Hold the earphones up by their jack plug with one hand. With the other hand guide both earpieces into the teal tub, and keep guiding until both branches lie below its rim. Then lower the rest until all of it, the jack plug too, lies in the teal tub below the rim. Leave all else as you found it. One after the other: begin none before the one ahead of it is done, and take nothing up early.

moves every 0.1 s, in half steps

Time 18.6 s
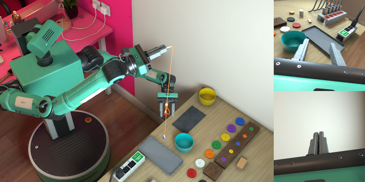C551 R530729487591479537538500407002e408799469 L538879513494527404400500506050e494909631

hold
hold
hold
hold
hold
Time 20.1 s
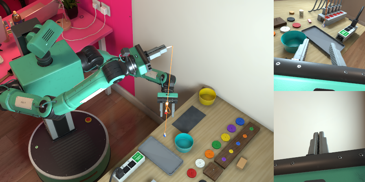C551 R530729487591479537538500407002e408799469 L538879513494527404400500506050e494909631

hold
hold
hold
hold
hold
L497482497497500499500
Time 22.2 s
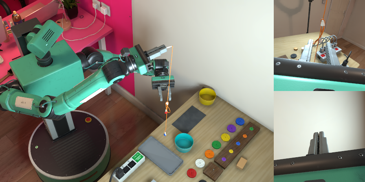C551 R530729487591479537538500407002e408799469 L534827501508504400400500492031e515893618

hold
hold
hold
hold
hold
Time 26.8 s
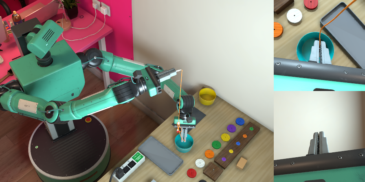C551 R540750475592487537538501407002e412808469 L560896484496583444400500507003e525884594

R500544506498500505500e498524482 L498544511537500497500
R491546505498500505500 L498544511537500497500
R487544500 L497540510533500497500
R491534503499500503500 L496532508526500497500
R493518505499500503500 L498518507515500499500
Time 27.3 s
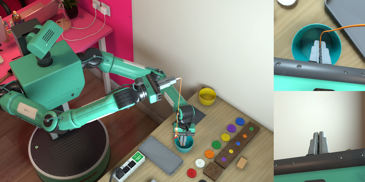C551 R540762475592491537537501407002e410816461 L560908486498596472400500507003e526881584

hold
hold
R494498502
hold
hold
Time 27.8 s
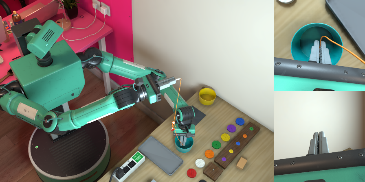C551 R540763476592492537537500407002e409816461 L560909486498596474400500507003e526881584

hold
hold
hold
hold
hold
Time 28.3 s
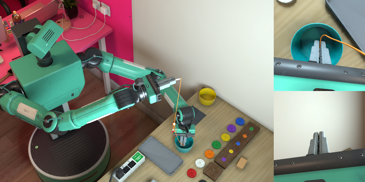C551 R540763476592492537537500407002e409816461 L560909486498596474400500507003e526881584

hold
hold
hold
hold
hold
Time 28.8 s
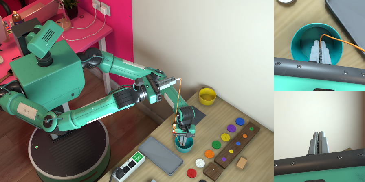C551 R540763476592492537537500407002e409816461 L560909486498596474400500507003e526881584

hold
hold
hold
L498498501500500500525
hold
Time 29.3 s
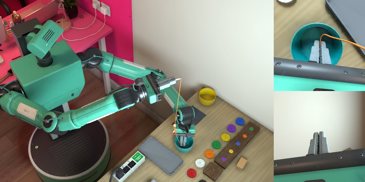C551 R540763476592492537537500407002e409816461 L560909486498596474400500507007e526881584

hold
hold
R494500502 L496488501497500499500
R498506505 L498474507494500500500
R501508508 L498458513485500501500
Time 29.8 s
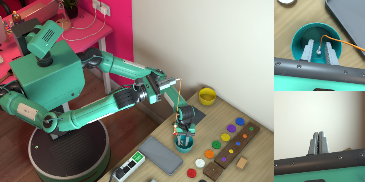C551 R540763476592492537537500407002e409816461 L560907486498596473400500507028e526881585

R505508513 L498444518477500502500e500500536
R508506516498500501500 L496438518471500502503
R508504516 L494440517467500502500
R509500518 L491444516465500502503
R509498518500500500500 L491446516465500502500
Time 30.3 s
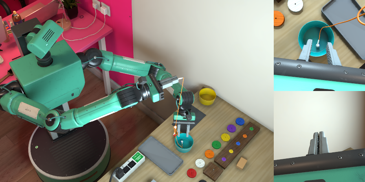C551 R543765480592492538538500407002e412816464 L559892491497585448400500507034e526881599

R508498516 L491448516465500502503
R509498518 L491448516465500502500
R505498513 L488444515463502503500
R499498509 L486436514463502503500e482518538
L480432509467500502500e482520528
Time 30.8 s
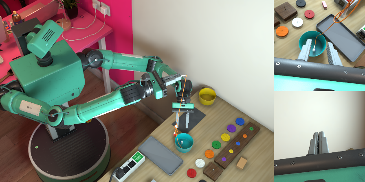C551 R546765483592492538538500407002e414815468 L557878495495563423400500507037e522883613

L476428504470500500500e487518516
L475434501475500503503
L480452499484500502500
R496498501 L487470498489500500500
hold
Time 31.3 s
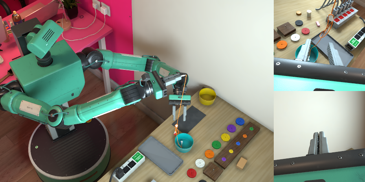C551 R546765483592492538538500407002e414815468 L552864496495547412400501506040e520885616

hold
hold
hold
hold
hold
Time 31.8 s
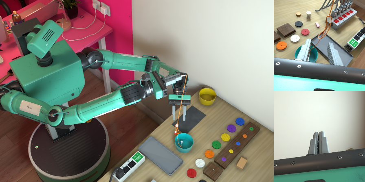C551 R546765483592492538538500407002e414815468 L552864496495547412400500506040e520886616

hold
hold
hold
hold
hold
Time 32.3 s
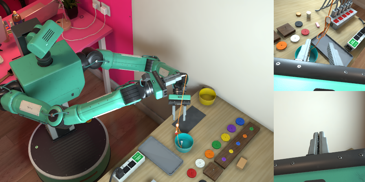C551 R546765483592492538538500407002e414815468 L552864496495547412400500506040e520886616

hold
hold
hold
hold
hold
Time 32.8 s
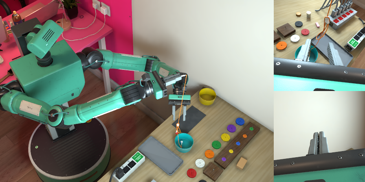C551 R546765483592492538538500407002e414815468 L552864496495547412400500506040e520886616

hold
hold
hold
L494496496496500501500
L492496490490500502500
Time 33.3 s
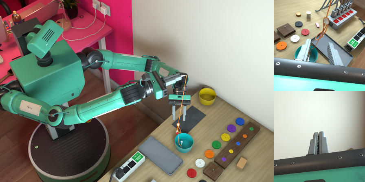C551 R546765483592492538538500407002e414815468 L552864496495547412400500506040e519886616

L487498481481500501500
L485496476475500501497
L485496469471500502500
L484496463468500501490
L487498458471500502500
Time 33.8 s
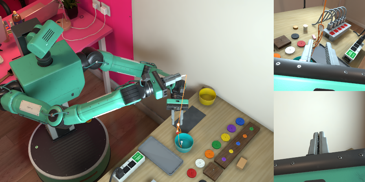C551 R546765483592492538538500407002e414815468 L549863488494525403400500506029e513898611

L489500457475500501497
L491500465483500500500
L494500479489500500500
L497496491494500500500
hold
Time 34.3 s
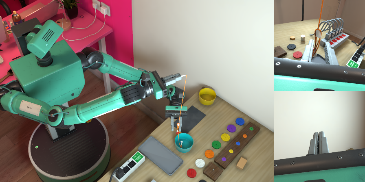C551 R546765483592492538538500407002e414815468 L548864480493510401400500507026e509906603

hold
L498498501500500500474
hold
hold
hold
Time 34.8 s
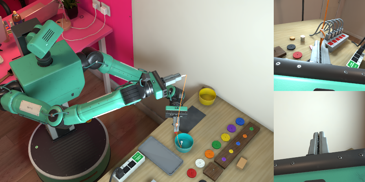C551 R546765483592492538538500407002e414815468 L548864480493510401400500507001e509906603

hold
hold
hold
hold
hold
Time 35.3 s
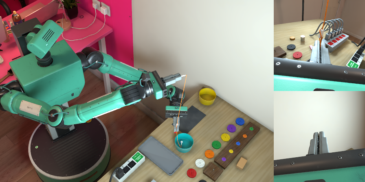C551 R546765483592492538538500407002e414815468 L548864480493510401400500507001e509906603

hold
hold
hold
hold
R498510513501500502500 L507510512504500499500
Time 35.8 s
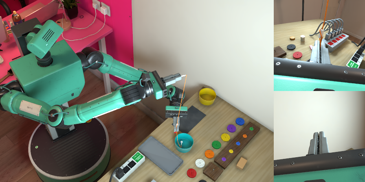C551 R546765483592492538538500407002e414815468 L548864480493510401400500507001e509906603

R504524524 L516524526508500499500
R508538533499500503500 L524536536513500500500
R507544538497500503500 L523544539515500499500
R502550535498500505500 L521550539518500498500e500490530
R498554530498500505500 L518552538523500498500e504486528
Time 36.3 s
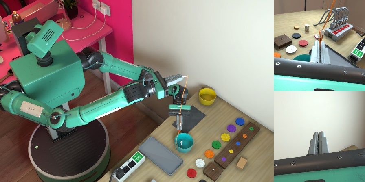C551 R549776491593496537537500407002e414820467 L554874489494521403400500507001e509904611

R496558518498500505500 L518558527529500498500e512476521
R498560505498498505500 L519560512532500499500
R496558484498498505500 L523558494533500498500
R497556469498500505500 L522552479535500498500
R492548460498500505500 L519544470537500497500
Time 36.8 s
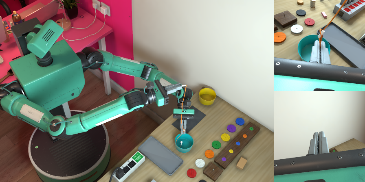C551 R549792490593501538538500407002e413828461 L560890490494548413400500507001e515896611

R488544460499500504500 L512538470537500497500
R485540465499500504500 L508532476537500495500
R486538473 L505528483535498496500
R485536482497500503500 L504526492535498498500
R487536488497500503500 L502524499535500498500
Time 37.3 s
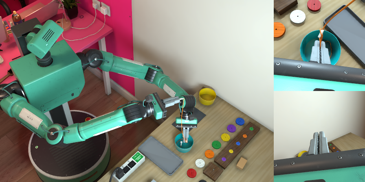C551 R547803482593505538538500407002e409835456 L563900484496574433400500507001e522888599

R489536493 L499522503535500498500
R491536499499500503500 L498524505537500497500
R492534501499500504500 L498522507537500497500
R492534501499500504500 L499520509535500498500
R494534502499500503500 L497520510535498496500
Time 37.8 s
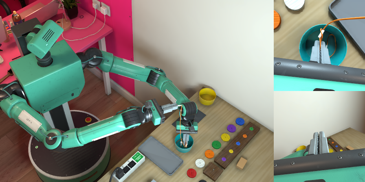C551 R545813480592508538538501407002e407840452 L563906486497592461400500507001e525883588

R497530503 L497518510533500497500
R497518503 L498508507521500499500
hold
R494498502498500501500
hold
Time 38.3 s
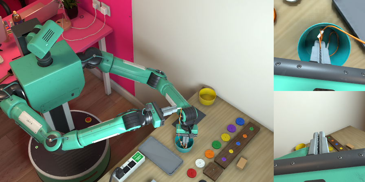C551 R546818481592509537538500407002e406843452 L563909487498597476400500506001e526881582

hold
hold
hold
hold
hold
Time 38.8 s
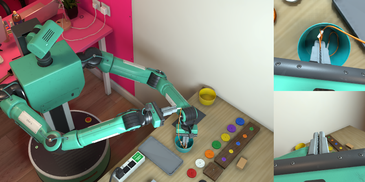C551 R545818481592509537537500407002e406842452 L563909487498597476400500507001e526881582

hold
L498498501500500500517
hold
hold
hold
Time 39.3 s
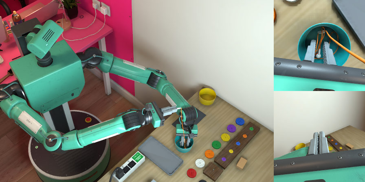C551 R545818481592509537538500407002e406842452 L563909487498597476400500506018e526881582

L496494501
L498480505
L499464509
L498450513
L497442516
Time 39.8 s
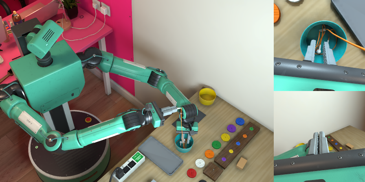C551 R545818481592509537538500407002e406842452 L563903488498597476400500507018e527878583

R498504505 L500436517498494501500e506486498
R502510510 L500436517496488501500
R503514514 L503444520494474502500
R503514514501500502500 L506448523493460505500
R501516515 L505446526489450506500
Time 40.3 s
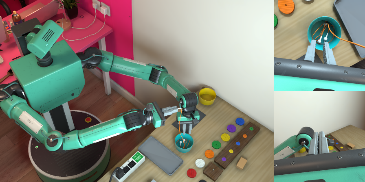C551 R546821483592510537538500407002e407844453 L564890493501596473400499493018e529875586

R502516512 L506442530488444507503
R502514512 L509440531486440507500
R502514512498498501500 L511438530486440507500
L509438531486440507500
R496502501500500500500 L509436531486440509500e505478526
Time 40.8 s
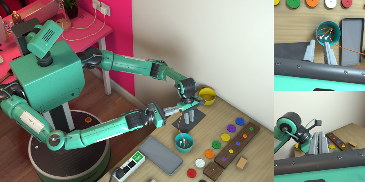C551 R548825486592511538538500408002e408846454 L567875500511593464418488444021e529872594

L506436528486442509500e508472521
L500432523486442509500e506476511
R496496501 L485426512484442514500e508468504
L472418499482442519500e511450502
L466416493482444519500e512446498
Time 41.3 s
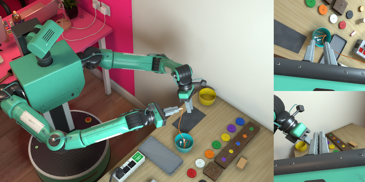C551 R548825486592511538538500408002e408846454 L567857506521590461460471413021e532862598

L465416491482446519500e511444494
L465416491482446519500e509444490
L465416491480444520503e507444491
L466420493482446519500e506442487
L468422493482448519500e504446488
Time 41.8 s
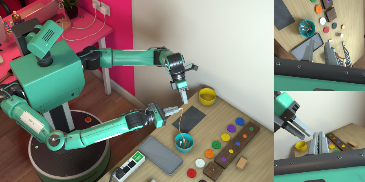C551 R548825486592511538538500408002e408846454 L557834504526587458518453414024e534847596

L472434487485456516500e504454482
Re504502505 L477452477488464513500e501460474
L483474459491476510500e500466466
L490488448494486506500
L494496453497492503500
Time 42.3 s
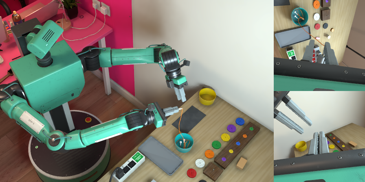C551 R548826486592511538538500408002e408846454 L553823496529586458547449428024e534837589

L493498464499496503500
L493498481498498501500
hold
hold
L498498501
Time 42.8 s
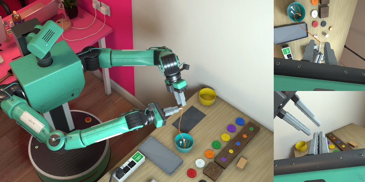C551 R548825486592511538538500408002e408846454 L552823491529586457549448430024e534837584

hold
hold
L495504493500500500495
L495510485500500500491
L493514481
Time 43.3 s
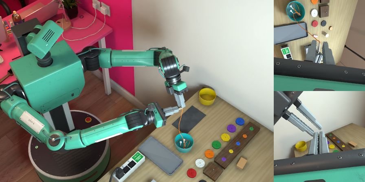C551 R548825486592511538538500408002e408846454 L552825488529586457549449430015e534837583

L494512483
L495506491
hold
hold
L496498501500500500485
hold
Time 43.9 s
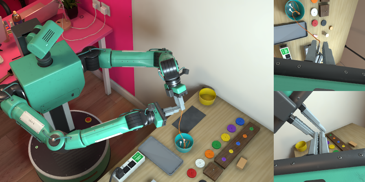C551 R548825486592511538538500408002e408846454 L551827487529586457549449430015e534838582

hold
hold
hold
hold
R496496501500500500513
hold
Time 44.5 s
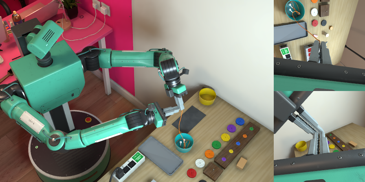C551 R548825486592511538538500408014e408846454 L551827487529586457549449430004e534838582

hold
hold
R486498497
R471496491
R449494482500500500504 L495498510
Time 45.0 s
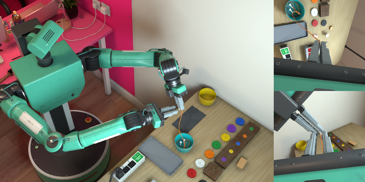C551 R546825485592511538538500408015e406846452 L552827487529586457549449430004e534838582

R429494475 L490500531
R413502470499504503505 L494506553
R402514472496506508500 L501514568
R396524472496508512505 L523522562502502499500
R394530471497508514500 L551532541506506498500
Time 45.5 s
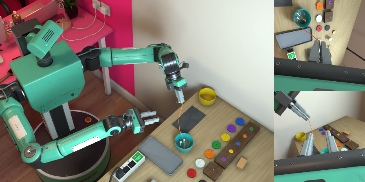C551 R521829476593517533533500406029e385841434 L554831501529586458548449429005e534841596

R393532469497508514505e409496448 L570538511509508497500
R395534468495508515500e410506456 L577540485509508497500
R400530470496508512504e417504464 L571540461511508494500
R410528475496508512500e422498473 L557542439511508494500
R429520481497506510500 L531542423510508492500
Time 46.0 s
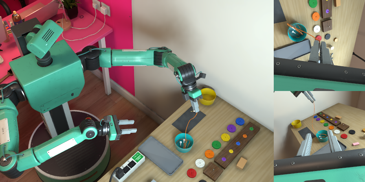C551 R496837468593528524525500403038e362840422 L573842492528589463541454421005e534843590

R450512486498504507500 L503544416508508493500
R470506494 L473542420508510493500
R487502500499500503500 L446542433509510495500
R496500501498500501503 L426544455511510494500
L415546482511510494500
